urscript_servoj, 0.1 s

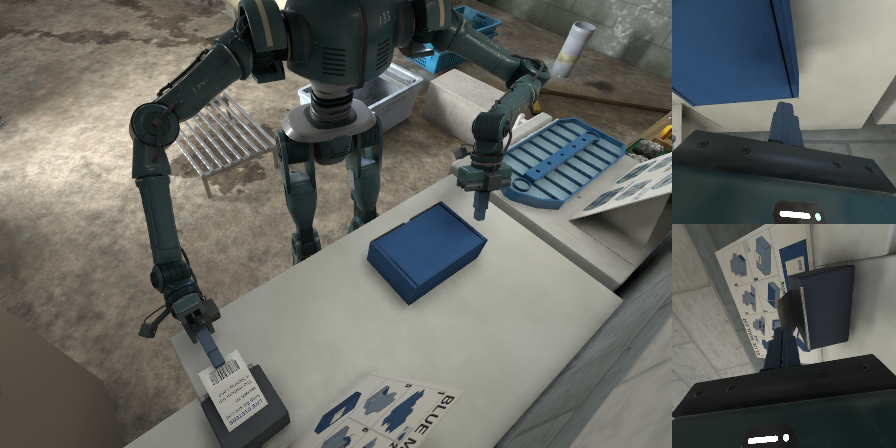R joints 70 59 -120 56 -104 -43 113, 627 -481 110, 96 26 -10, -10 -4 -99, 0. L joints 65 46 -73 109 54 -78 51, 513 171 142, 42 -7 -90, 19 98 1, 0. Torso joints 480. Base. Camera 924 -400 802, -58 27 -77, 37 93 4
servoj([1.2269, 1.0250, -2.0988, 0.9825, -1.8097, -0.7557, 1.9743]) # right
rq_move(255) # right
servoj([1.1406, 0.7968, -1.2791, 1.9069, 0.9401, -1.3661, 0.8878]) # left
rq_move(255) # left
set_torso([0.480])
set_base([0.000, 0.000, 0.0000])

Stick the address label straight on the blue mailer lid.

servoj([1.2297, 1.0281, -2.0976, 0.9892, -1.8092, -0.7526, 1.9708]) # right
set_base([0.000, 0.000, 0.0001])
